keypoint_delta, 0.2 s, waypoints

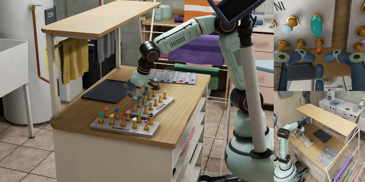R -12 676 1657, -27 95 18, -87 -16 -47, 20, tips 0 -18 132, 16 10 133, -16 9 132. Base. Camera 1600, 0 36 93, 100 0 0

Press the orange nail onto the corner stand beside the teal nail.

R495499505506503488515506494t500505500i496497500m504498500
